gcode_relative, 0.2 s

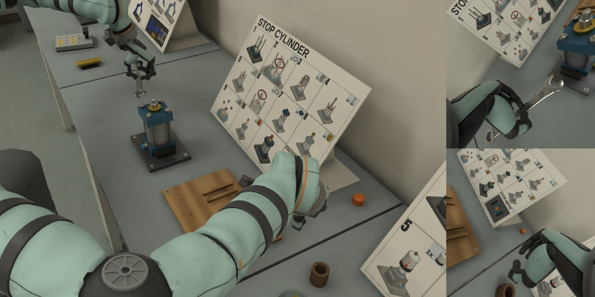R 584 -343 108, 0 0 -100, 94 34 0, 6, tips 15 26 91, 15 53 92, 6 36 62. L 482 277 110, -29 3 -96, -93 22 29, 2, tips 15 -28 91, 16 -48 91, 5 -37 53. Camera 221 -711 687, 36 68 -64, 88 -47 0

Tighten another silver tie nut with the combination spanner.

T1 G91 G1 X0.0 Y0.0 Z0.0 A0.0 B0.0 C0.0 S6.2
T2 G91 G1 X5.9 Y-14.2 Z16.0 A-0.4 B1.0 C1.4 S0.0
